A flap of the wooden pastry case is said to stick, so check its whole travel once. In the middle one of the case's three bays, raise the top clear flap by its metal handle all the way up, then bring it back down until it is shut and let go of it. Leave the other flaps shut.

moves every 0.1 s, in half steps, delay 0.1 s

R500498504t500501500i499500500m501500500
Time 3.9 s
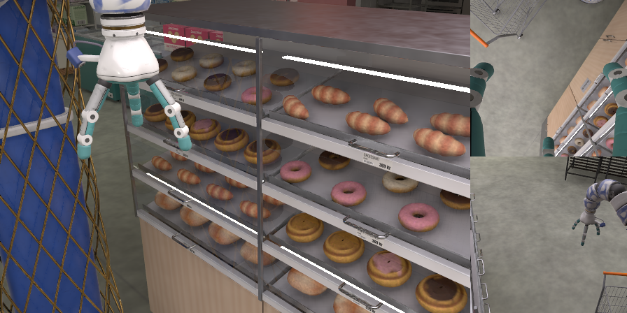C523 R458570426500600500578500563142t500418647i571541647m429541647e403507462

R506500507501502498500t500512500i490494500m510494500
R513504511504504495500
R528510517508508490500t500511500i491495500m509495500
R544516526512512485500t500507499i491495499m509495499
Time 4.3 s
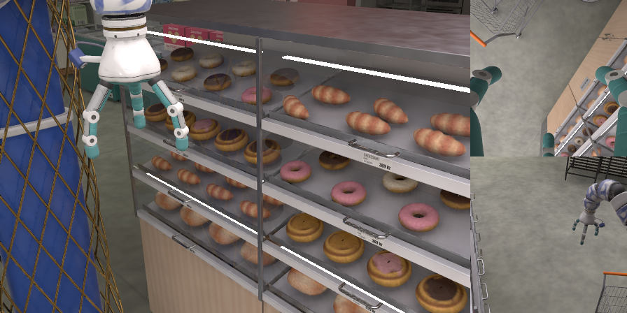C523 R459570427502600501579498562126t500429647i562535647m438535647e403507461

R561524535517518479500t500506500i491495500m509495500
R579530544521522474500t500505500i491495500m509495500
R587536551525526469500t500506500i490494500m510494500e507560483
R590536555526528467500t500507500i490494500m510494500e495564485
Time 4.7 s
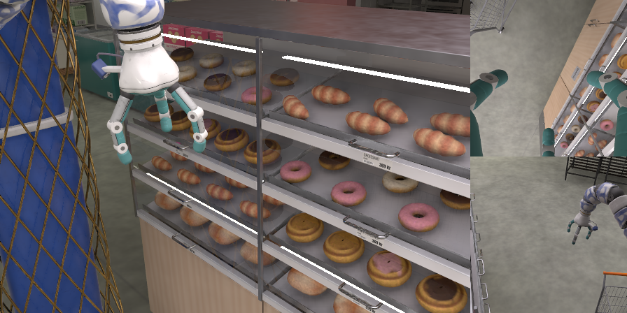C523 R469574432513599510583483553107t500436647i552530647m448530647e404513460

R589534557528528466500t500508500i490494500m510494500e491560486
R588532560528528466500t500508500i490494500m510494500
R587534562530528467500t500508500i490494500m510494500e492584493
R586536566530528467500t500508500i490494500m510494500
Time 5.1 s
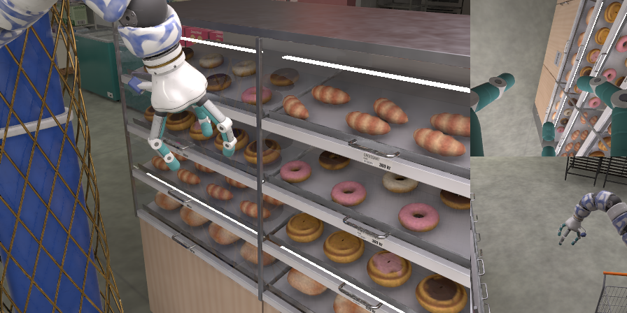C523 R484580440532592521585462536083t500445647i540523647m460523647e404523458

R583536567532528467500t500508500i491495500m509495500
R581536568533530470500t500511500i495497500m505497500
R579538572535528471500t500512500i496498500m504498500
R579534572533528470500t500508500i499499500m501499500
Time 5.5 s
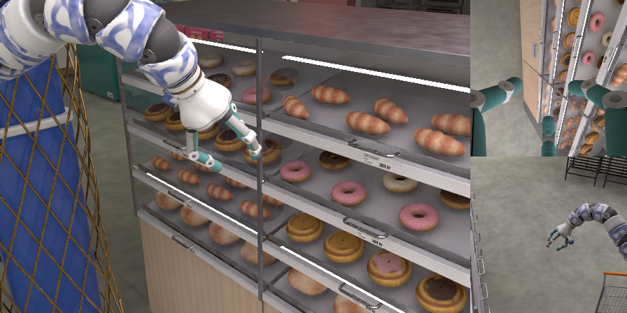C523 R498586451550581530582445515061t500456647i531518647m469518647e404539459

R574536574535528471500t500508498i487492496m513492496e501618535
R573536578537528472500t500504500i499500500m501500500
R571534577537528472500t500510497i489494496m511494496
R569532581538526474500t500501501i505504502m495503502
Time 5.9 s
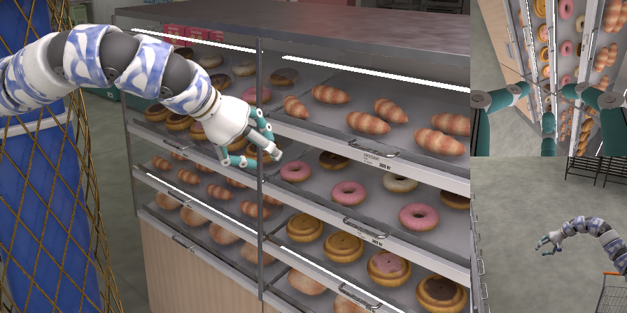C523 R510592462566567536573433491045t500465646i525514646m475514646e405556464

R567532580538526474500i505503501m495503501
R566534584539526477500i507504502m493504502
R563536585539526477500
R562536589541524477500t500499500e513600582
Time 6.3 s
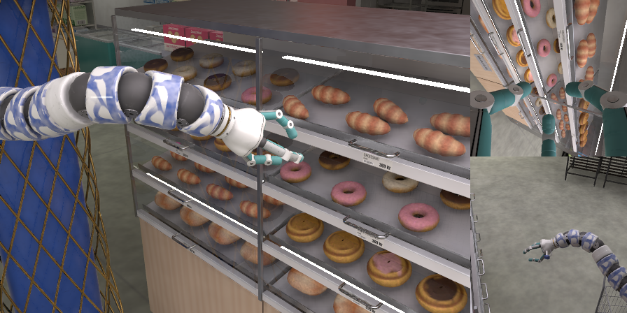C523 R521597474578549538561428466051t500466647i529517647m471517647e406574474

R561534591541524477500e511592586
R559534590540524479500
R556532593540522479500
R553534590540522481500e521590601
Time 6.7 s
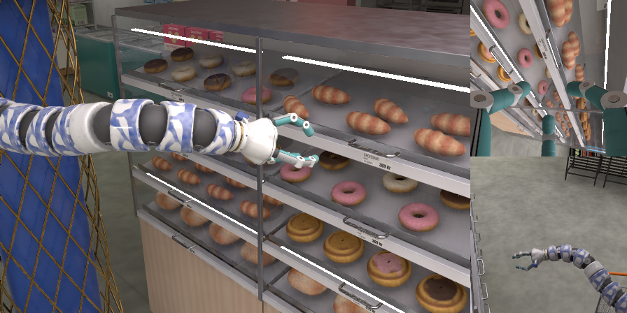C523 R531602488588531536547432444052t500466647i529517647m470517647e408589487

R546530585536520484500e521578594
R539528576530516488500e516564584
R530518559523512490500e510544562
R521512545517510494500
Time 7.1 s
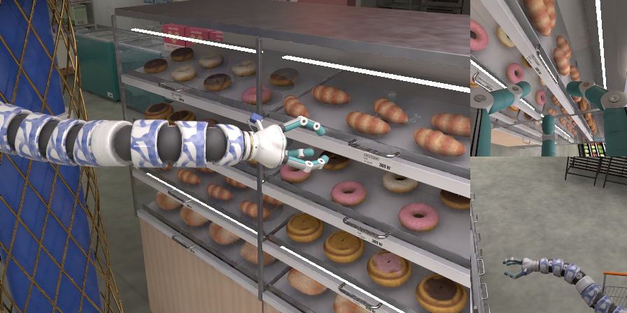C523 R539607501594516531535443426052t500466647i529517647m470517647e412602505

R512508530510506495500
R506504517
hold
hold
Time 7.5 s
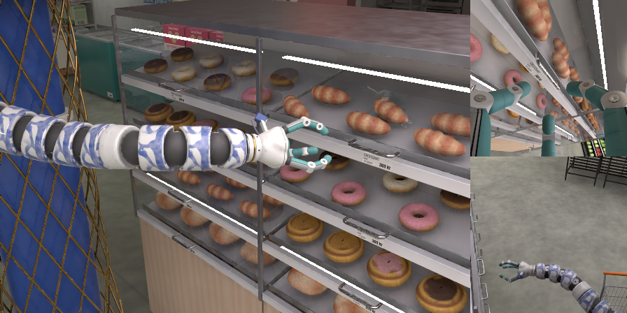C523 R541608505595513530532445422052t500466647i529517647m470517647e412605508

hold
hold
hold
R499496504
R498496506
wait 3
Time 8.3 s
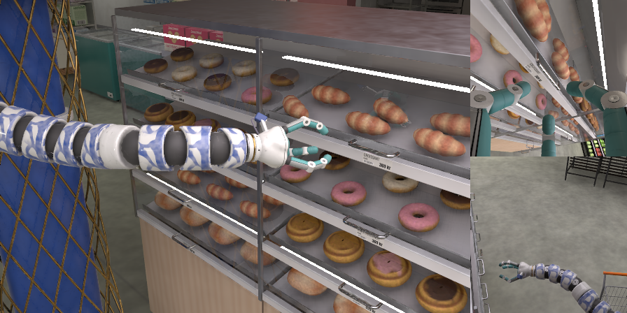C523 R541608505595513530532445422052t500466647i529517647m470517647e412605509

R503498503t500501500i499499500m501499500
R511502504t500505500i496497500m504497500
R526508506500502500500
R544516509500504500500t500505500i496498500m504498500
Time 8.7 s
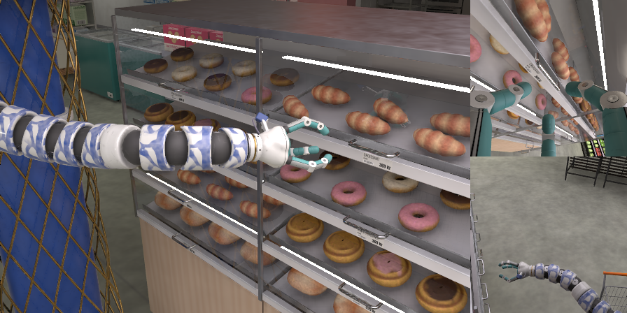C523 R543608505595513529531445422046t500469647i527515647m473515647e413604508

R562522512t500504499i494497498m506497498
R573522511500504500500t500502500i498499500m502499500e560484483
R578514514499504497500t500507498i491495497m509495497e566472485
R578512516t500501500i499500500m501500500e569468493
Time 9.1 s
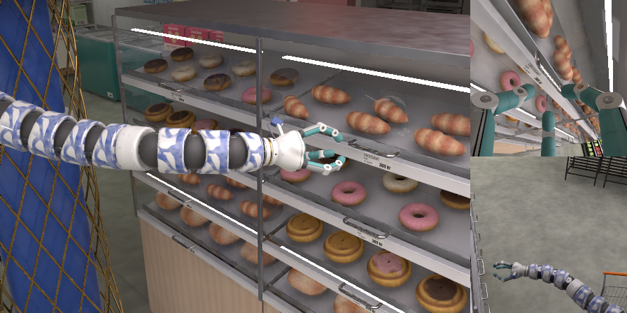C523 R552611507595513529531445422038t500473646i523513646m477513646e419603506

R573510516500504500500t500508497i491495496m510495496e571464500
R567508516t500497501i504502502m496502502e568466507
R560504517e564464512
R552504516t500504502i498499503m502499503e558468516
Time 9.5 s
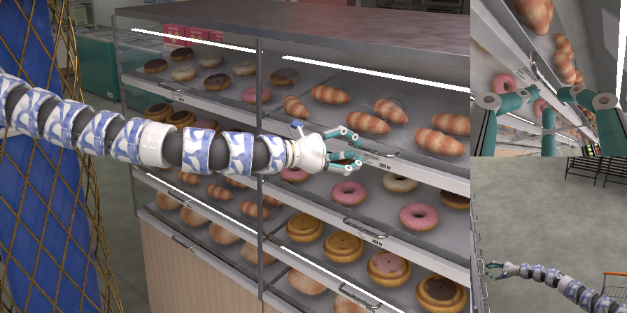C523 R563614509595512528530445422029t500476645i519511645m481511645e430599505

R539498511t500510501i491495501m509495501e545474516
R527498508t500511500e533482515
R516500508t500505498i492495497m508495497e521490513
R510498506500502500500t500516492i479488487m521488487e515492510
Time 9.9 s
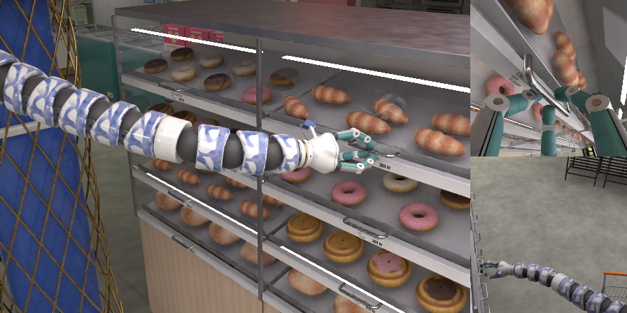C523 R570614510595512527529445422014t500485646i513508647m487507647e438594508

R507498505t500524485i470482476m530483476
R505498504t500522487i472484478m526485479
R504498506t500513492i482490486m516490487
R505496504t500507497i490494493m509494494
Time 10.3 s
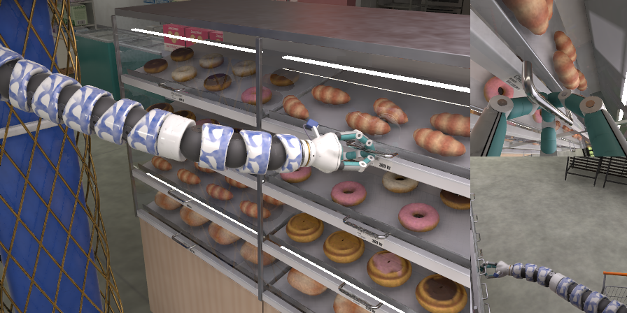C523 R571614511596512527529445421000t500492642i506502642m496502641e440594509

Rt500491504i508505504m491505505
Rt500494502i505503502m494503503
Rt500495502i504502502
Rt500503499i496498498m503498498
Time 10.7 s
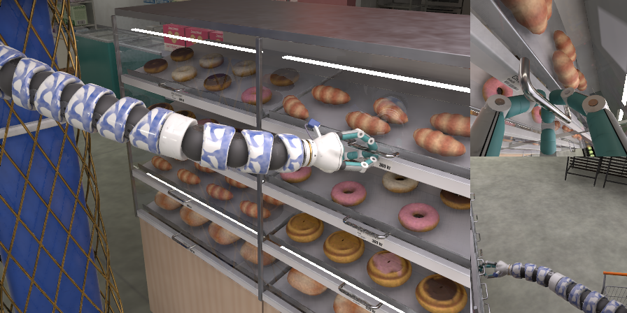C523 R572614511596512526529445421007t500487645i510505644m490505644e441593509

Rt500511494i486492491m514492491
Rt500519489i476487482m524487482
Ri480489484m520489484
Rt500508495i488494492m512494492
R497498503t500501499i496498498m504498498
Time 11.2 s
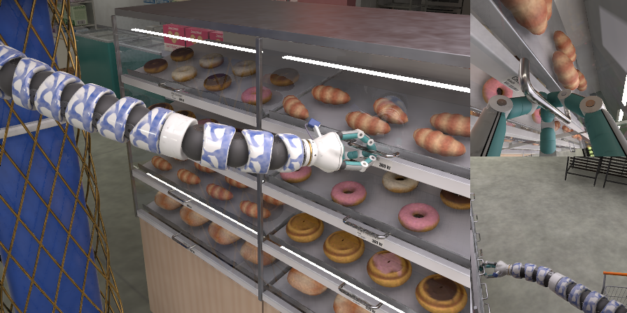C523 R572614511596512526529445421000t500491643i506501642m494502642e441593510

R495498502t500495503i504503503m496503503
Rt500495502i505503503m495503503
hold
R497498503t500503499i497499498m503498498
Rt500511495i487493492m513493492
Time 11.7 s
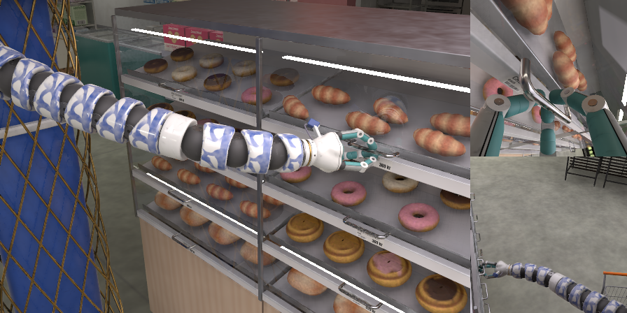C523 R572614511596512526529445421007t500486645i510504644m490504644e440593509

Rt500517490i479489484m521488484
Rt500495503i506504504m494504504
R493496502t500497504i505503505m495503505
R487492499497500501500t500497503
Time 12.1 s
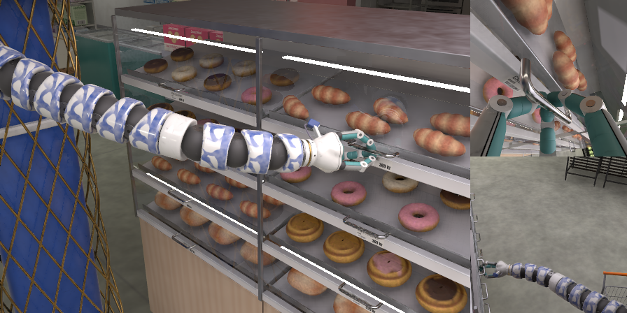C523 R572614511596512526529445421001t500490644i507503643m493502643e440593509

R478488491494500504500t500498501i502502501m498502501e476492478
R471484482492500510500t500510495i487493492m513493492e471480469
R465480473489500513500t500501500i499500500m501500500e470466462
R462476470485500516500t500506497i492496495m509496495e469450460
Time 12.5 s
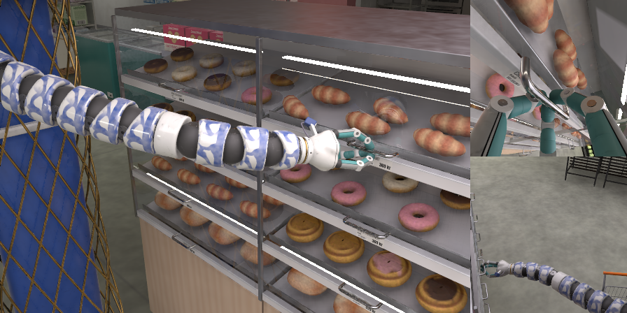C523 R569613509595516526530444423001t500491645i508504645m492503645e438592507

R460472469485500518500t500506496i489494493m511495493e469436458
R459466469484500519500t500511493i483491488m517492488e472422457
R454458465481498521500t500511494i483491489m518492488e469396453
R450452463478498524500t500514492i481490486m522491485e473380453
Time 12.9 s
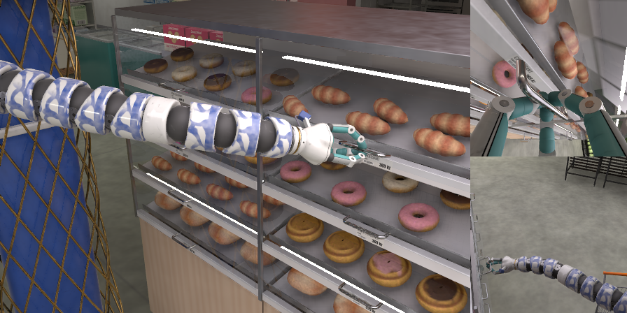C523 R563610504593527524535441427000t500492644i506502644m492501644e432583501

R449446465477498525500t500515491i480489485m523491484e476368463
R453440466477500525500m522490485
R457438472477500525500t500514492i482490486m522491486
R461434474476500527500t500513492m521491486e493376491
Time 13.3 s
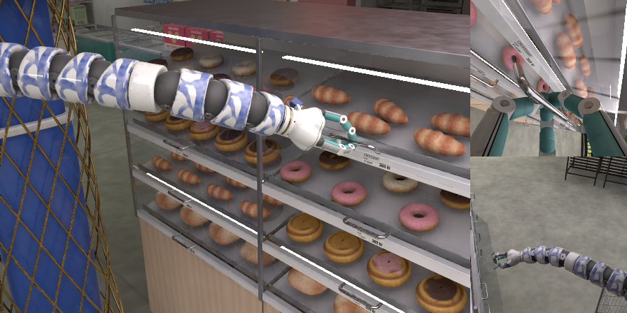C523 R555601497588543519545438436000t500493644i505503644m493502644e428558494

R465424475476500529500t500512493i483490487m519491487e496380499
R468416479475500531500t500511494i484490489m518492488e506382507
R472410483472500532500t500510495i485491490m517492489e516384515
R481400488472500532500t500509495i486491490m516492490e528390522
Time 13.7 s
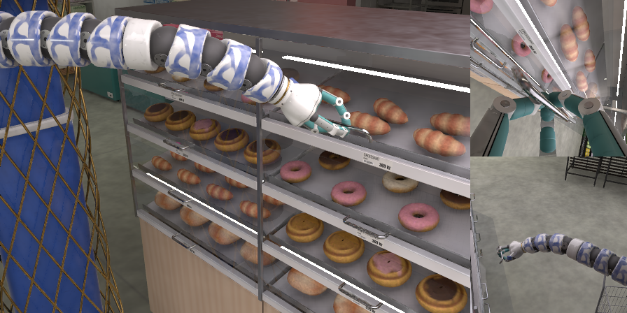C523 R551592494581556514553437443000t500493644i505503645m493502644e427544494

R487400495472500532500t500509495i486492490m515493491e536400529
R494402500473500530500t500507496i488493492m514494492e546412535
R500406506475502527500t500506497i490494493m512495494e550424543
R503420510480502522500t500505498i491495494m510496495e547442540
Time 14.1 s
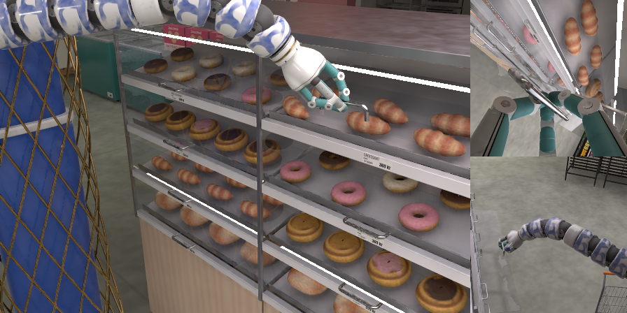C523 R549578492570571504564439453000t500493644i506503645m493502645e432528498

R503434510485502518500t500504498i493496495m509497495e546464535
R503450510489500513500t500503498i494497496m507498496e538478528
R502462507492500510500t500501499i496498497m505499497e528486522
R502474507493500506500t500498502i502502501m498503502e525498518
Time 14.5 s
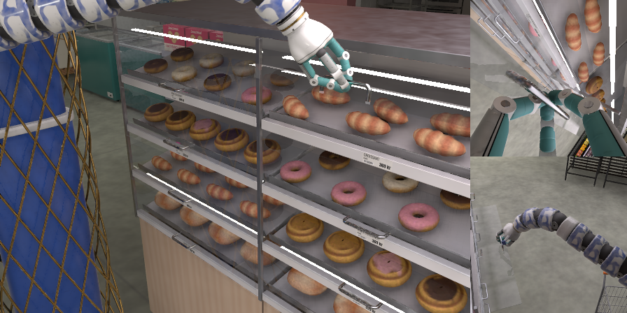C523 R550569493563578497570442458000t500492645i507503646m493502645e438521504

R500482506e521506513
R498486506i501503500m499503501e512504507
Ri500502500m501504500e507502503
Rt500501499
